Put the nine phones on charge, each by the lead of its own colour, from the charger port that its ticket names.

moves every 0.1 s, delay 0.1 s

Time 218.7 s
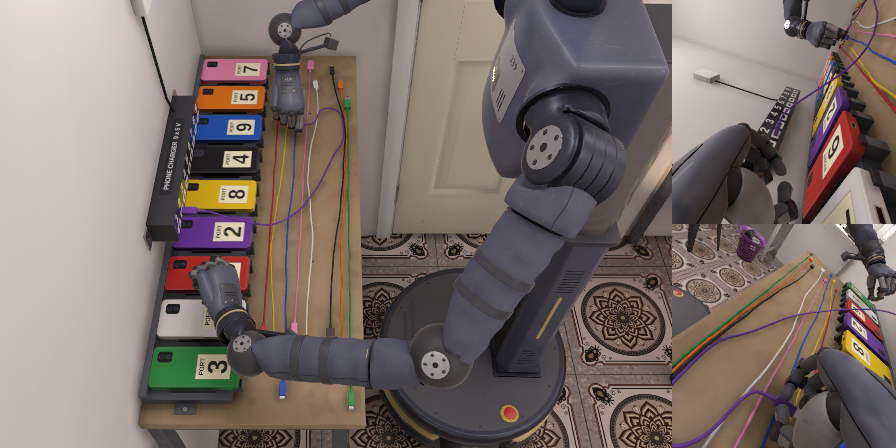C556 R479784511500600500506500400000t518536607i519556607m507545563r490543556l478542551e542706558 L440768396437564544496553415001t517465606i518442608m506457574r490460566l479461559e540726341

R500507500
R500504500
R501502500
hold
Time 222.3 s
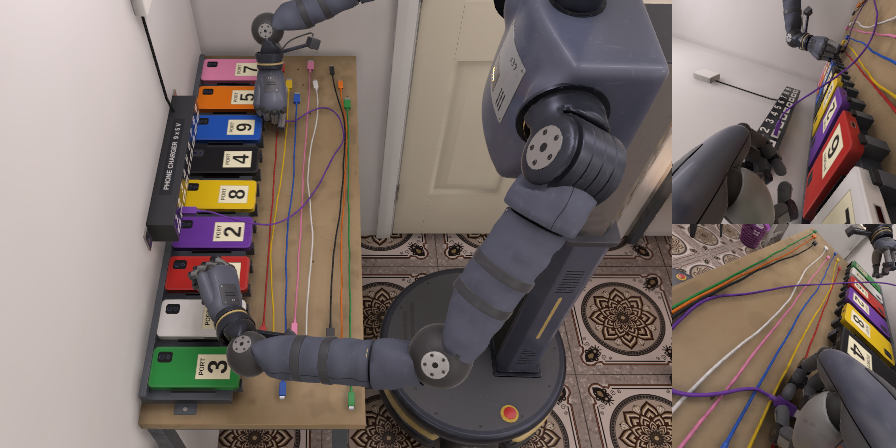C556 R468789518500600507505507400001t518535607i519557607m507545563r490543556l478542551e534707551 L440768396437564544496553415001t517465606i518442608m506457574r490460566l479461559e540726341

Rt500494500i499506500m500499505r500500503l501498502
Rt500497499m500500506r500499504l500499503
Ri500502500m500500506r500498507l501498506
Rt499501500m500500506
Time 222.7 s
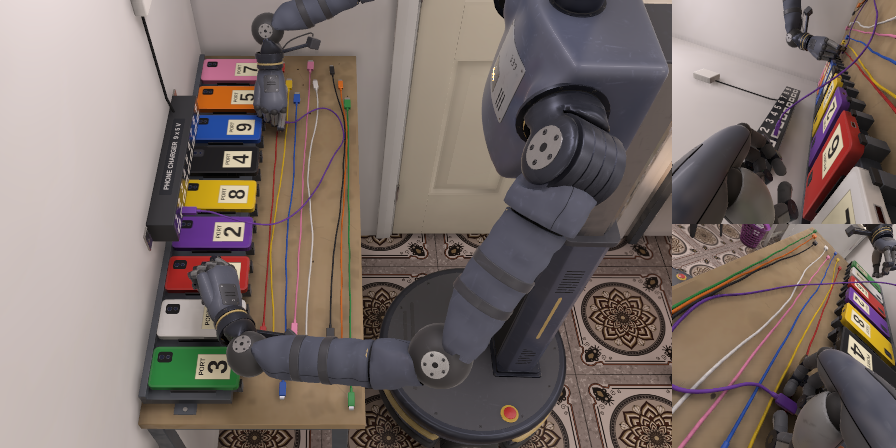C556 R468789518500600507505507400009t518529606i518564607m507544568r490542559l478541554e534707551 L440768396437564544496553415001t517465606i518442608m506457574r490460566l479461559e540726341

Rr500501503l500499503
Rm500500503r500500502l500500504
Rr500500503l500500505
hold
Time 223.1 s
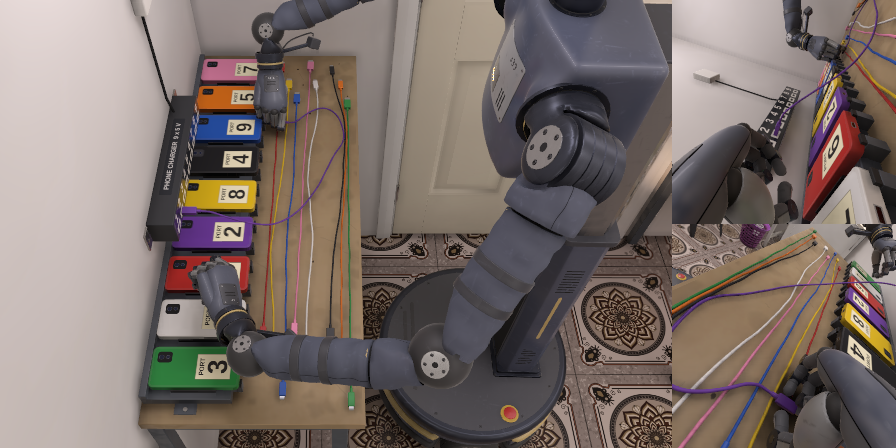C556 R468789518500600507505507400009t517530607i518564607m507544573r490541564l478539559e534707551 L440768396437564544496553415001t517465606i518442608m506457574r490460566l479461559e540726341

Rr500499503l501500503
Rl501500501
hold
Rm500500501
R500501500499500503500r500500499
R501501500498500506500
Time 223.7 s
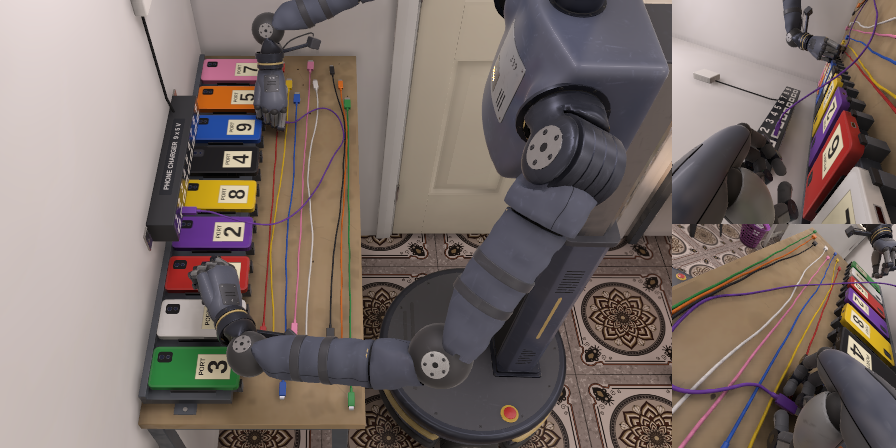C556 R468788518500600506505506400008t517531607i518564607m507544574r490540568l479539562e534707551 L440768396437564544496553415001t517465606i518442608m506457574r490460566l479461559e540726341

R502500499496500509500l500500499
R501499500495501512500r500500499
R501500500496501510500l500500498
R501502500498500507500
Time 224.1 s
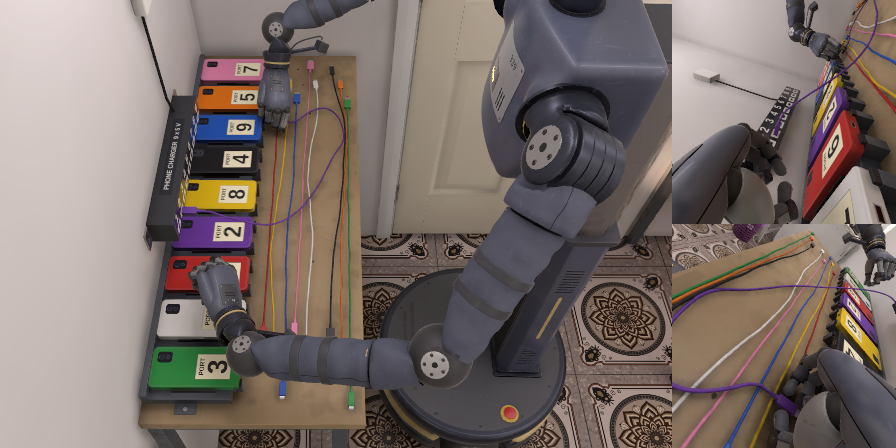C556 R468789518486599501504502400008t517531607i518564607m507544574r490540567l479539562e540708556 L440768396437564544496553415001t517465606i518442608m506457574r490460566l479461559e540726341

R500503499499500504500l500500498
R499502499l500500499
hold
hold
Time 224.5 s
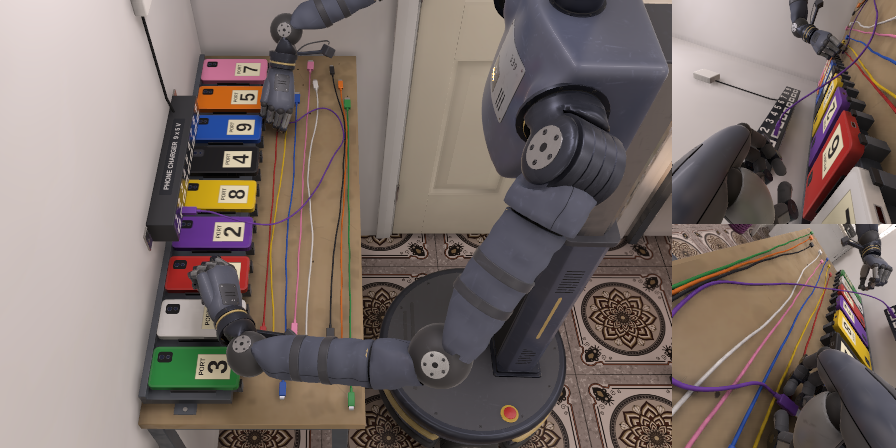C556 R468790518479598499504500400008t517531607i518564607m507544574r490540566l479539560e543709557 L440768396437564544496553415001t517465606i518442608m506457574r490460566l479461559e540726341

hold
hold
R500501500
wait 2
Rt500504500i500497501
Rt500505500i500496501
Ri500496501
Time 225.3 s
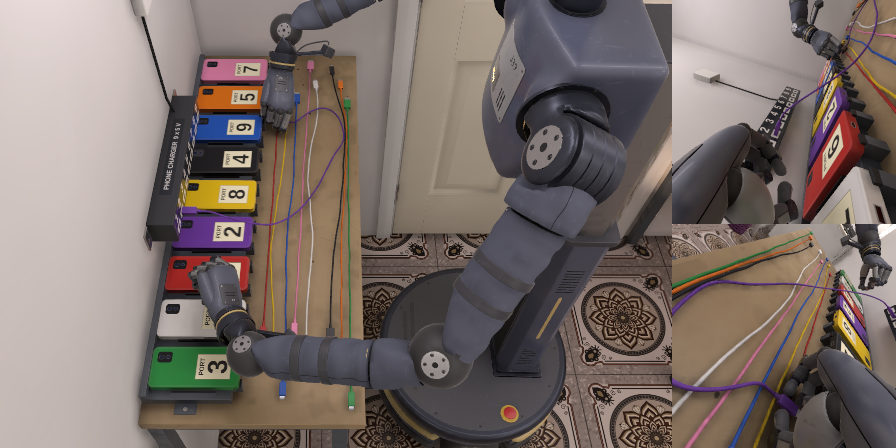C556 R468790517480598499504500400005t517532607i518562608m507544574r490540566l479539560e543709557 L440768396437564544496553415001t517465606i518442608m506457574r490460566l479461559e540726341

Ri500495500
Rt500497500i500499500
Rt500500498i500498499m500500499r500501499l500500499
Rt501503497i501497498m500500497r500500497l501500497
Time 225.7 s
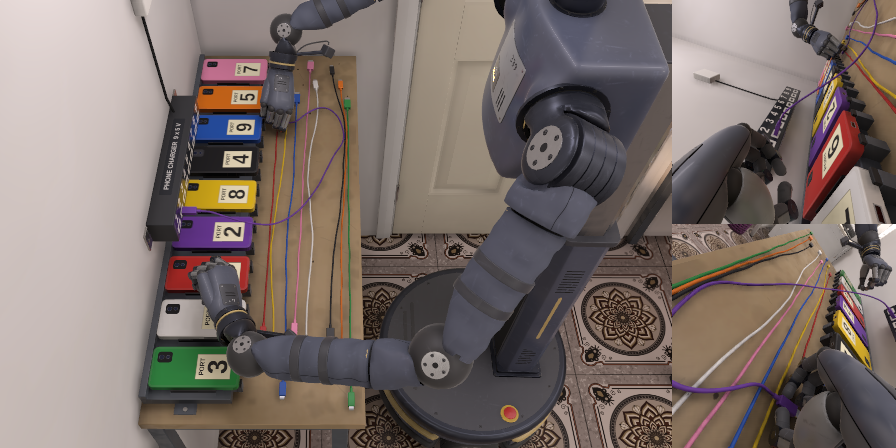C556 R468789517480598499504500400003t517533607i518559608m507544574r490540566l479539560e543709557 L440768396437564544496553415001t517465606i518442608m506457574r490460566l479461559e540726341

hold
Rt501504499i501496499m500500497r500500497l501500497
Rm500500497r500500497l501500497
Ri500496499m500500497r500500497
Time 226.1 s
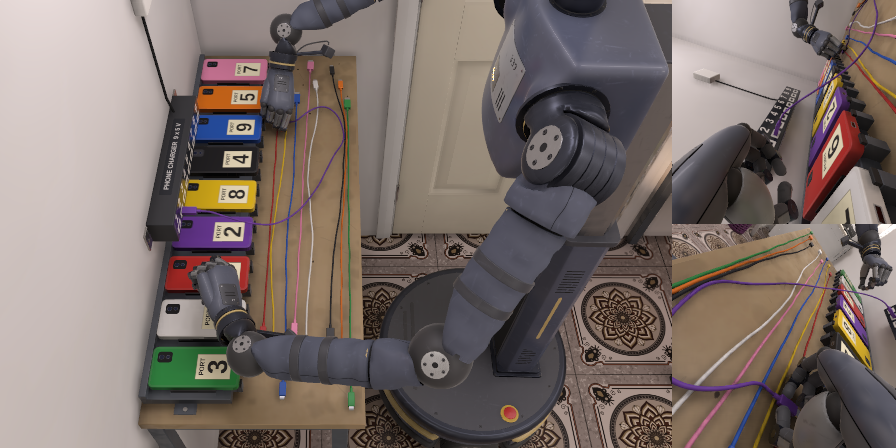C556 R468790518480598499504500400001t518535605i519558607m507544571r490540563l479539556e543709557 L440768396437564544496553415001t517465606i518442608m506457574r490460566l479461559e540726341

Ri500496498m500500497r500500497l500500498
Ri501495498m500500497r500500497l500500498
R500501500m500500497
Rm500500497r500501498l500501498
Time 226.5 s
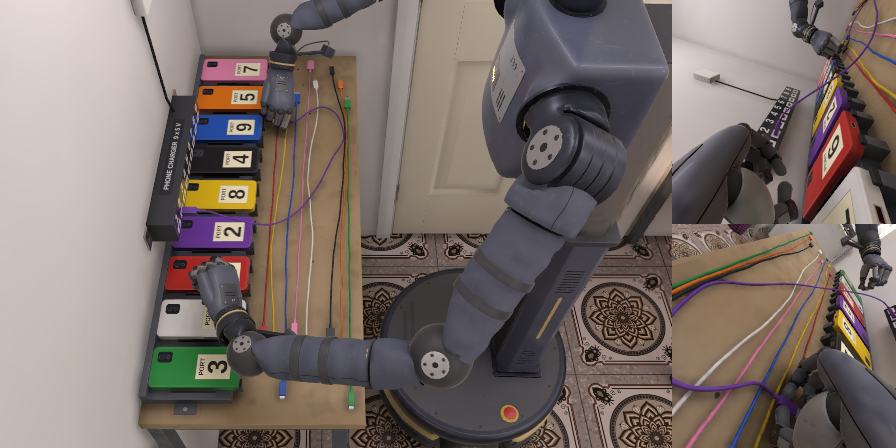C556 R468790517480598499504500400001t518534606i519557607m507544567r491540559l479539553e543709557 L440768396437564544496553415001t517465606i518442608m506457574r490460566l479461559e540726341

hold
Rm500501498
Rt500505498i501495498r499501499l500501500
Rt500509496i501491496r499502500
Rt501512494i502489494r499502499l500501500
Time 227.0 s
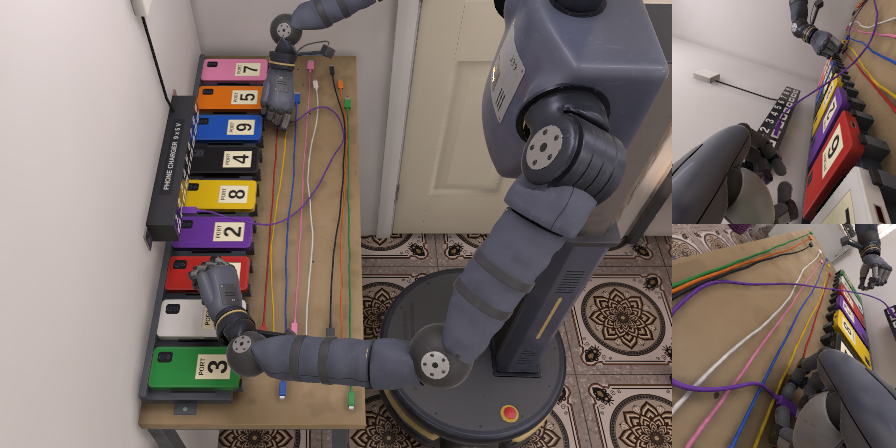C556 R468790517480598499504500400002t518534606i519557607m507545564r490541557l479540552e543709557 L440768396437564544496553415001t517465606i518442608m506457574r490460566l479461559e540726341

R501500500
R501498501i501488493l500501499
R502494501t502511495r500501499
R502490500t502507497i496493496m500500499
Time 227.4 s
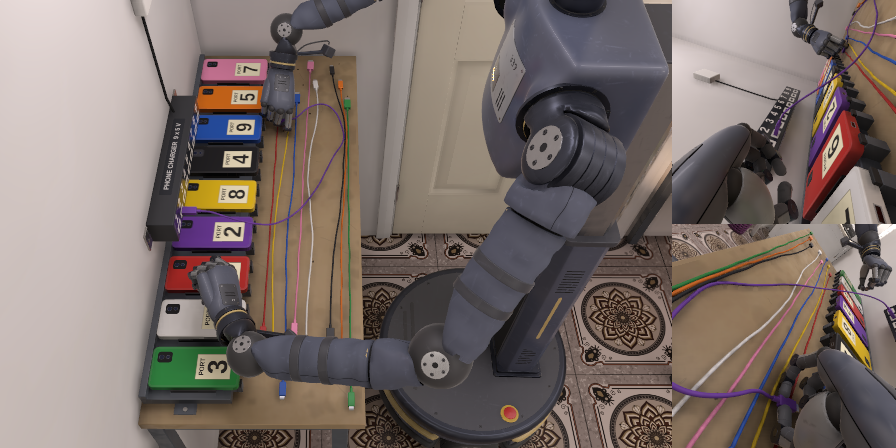C556 R468789518480598499504500400000t517536605i524556607m507545563r490543557l478542551e543709557 L440768396437564544496553415001t517465606i518442608m506457574r490460566l479461559e540726341

R503487499t502504499i493497499
R503486500i495496498
R503488500
R502492500
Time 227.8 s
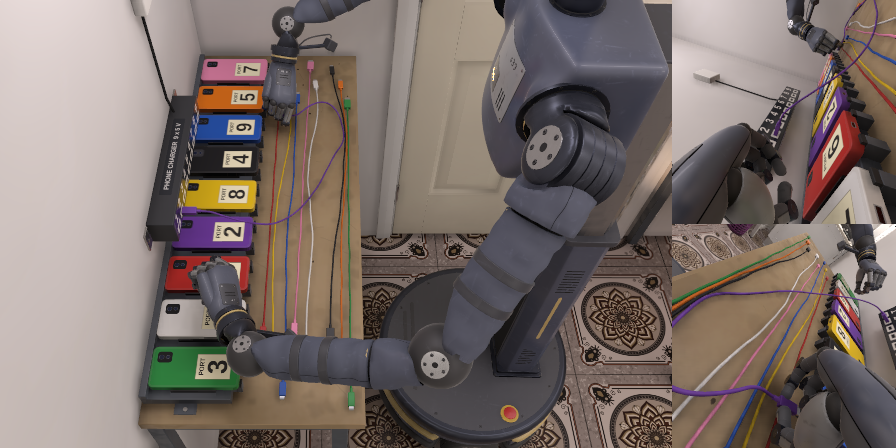C556 R469784518479598499504500400001t517535606i519557608m507545562r490543556l478542551e545707560 L440768396437564544496553415001t517465606i518442608m506457574r490460566l479461559e540726341

R501496500
hold
hold
Rt502507497i501493496
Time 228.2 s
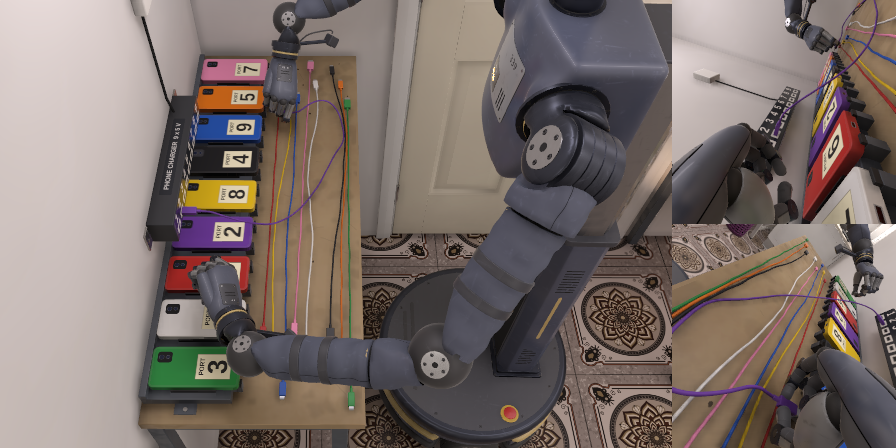C556 R470782518480598499504500400001t517535606i519557608m507545562r490543556l478542551e546705561 L440768396437564544496553415001t517465606i518442608m506457574r490460566l479461559e540726341

Rt502510495i502491494
hold
Ri501490494
Ri500490495
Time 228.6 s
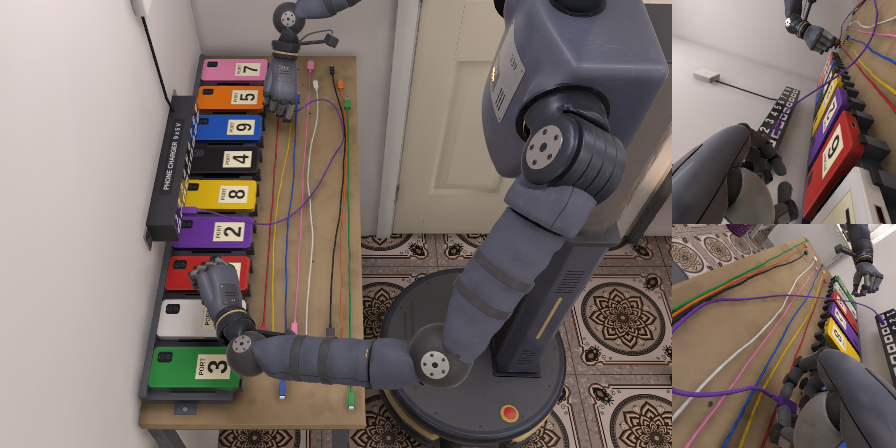C556 R470782518480598499504500400000t517536606i521557608m507545562r490543556l478542551e546705561 L440768396437564544496553415001t517465606i518442608m506457574r490460566l479461559e540726341

hold
hold
hold
R501498494
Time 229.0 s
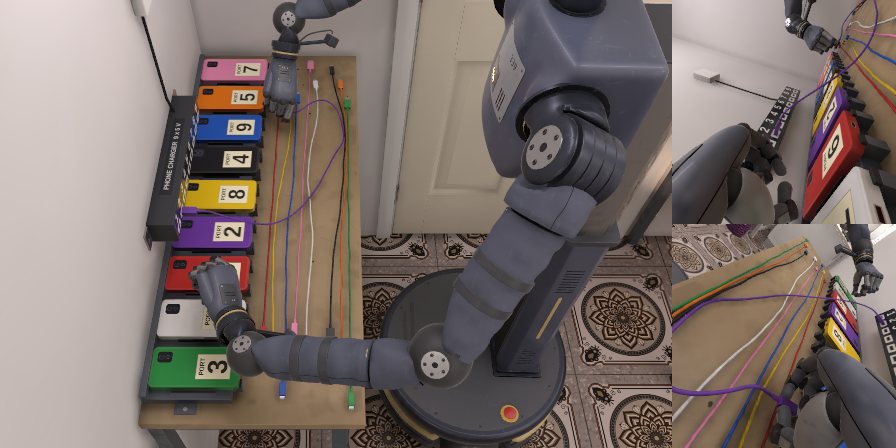C556 R470782518480598499504500400000t517536606i519557608m507545562r490543556l478542551e546705561 L440768396437564544496553415001t517465606i518442608m506457574r490460566l479461559e540726341

R501497487499500499500
R502495478499500498500
R503494470499501498500e493499497
R503493466498501498500e492499496
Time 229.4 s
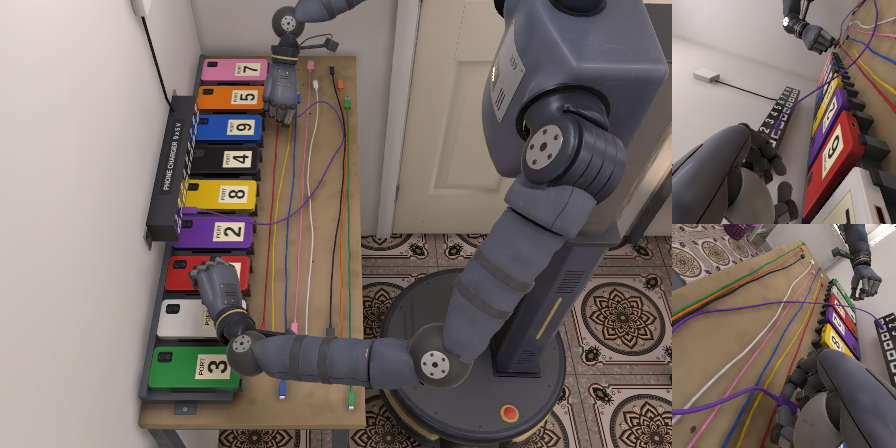C556 R471781510481598498504499400000t517536606i519557608m507545562r490543556l478542551e545706560 L440768396437564544496553415001t517465606i518442608m506457574r490460566l479461559e540726341

R503493464498501498500
R502495462498501498500
R502497460498500497500
R501498459498500497500
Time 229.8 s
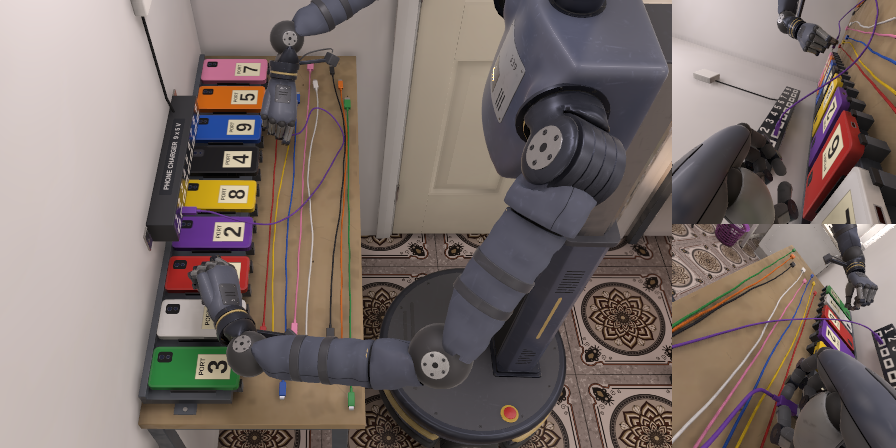C556 R472778494485599496502496400000t517536606i519557608m507545562r490543556l478542551e541706557 L440768396437564544496553415001t517465606i518442608m506457574r490460566l479461559e540726341

R499500458498501498500
R499500458498501498500e484505482
R500500459498501497500
R500500459498501497500
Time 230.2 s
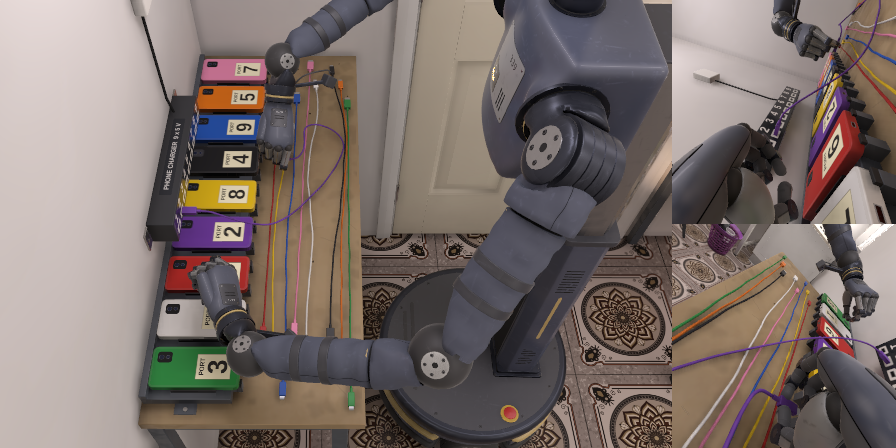C556 R472778475489599493501493400000t517536606i519557608m507545562r490543556l478542551e534710550 L440768396437564544496553415001t517465606i518442608m506457574r490460566l479461559e540726341

R499500458498501498500
R499500459498501498500
R499501460498501497500
R498502463498501497500e486504475
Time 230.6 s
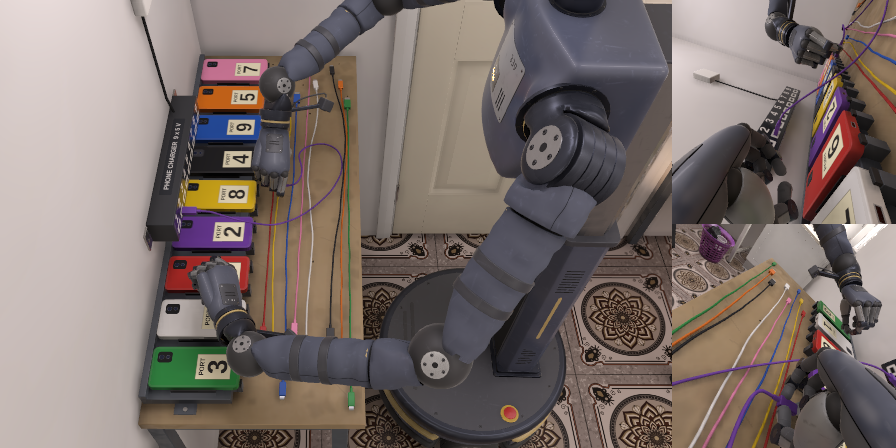C556 R471778457493599490499490400000t517536606i519557608m507545562r490543556l478542551e528713540 L440768396437564544496553415001t517465606i518442608m506457574r490460566l479461559e540726341

R498504467
R496505471499500499500
R496506474498501498500
R495506476498501498500
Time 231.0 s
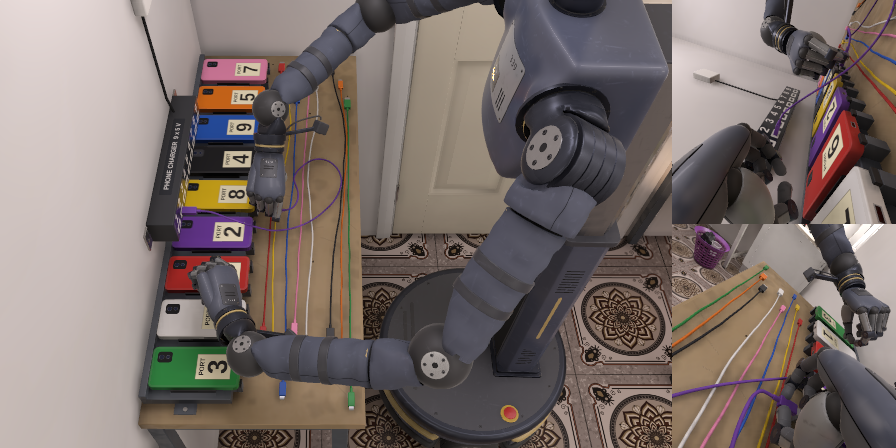C556 R470780443496599489498488401000t517536606i519557608m507545562r490543556l478542551e523715529 L440768396437564544496553415001t517465606i518442608m506457574r490460566l479461559e540726341

R494506479
R494505483
R494504488499500500500
R495503492
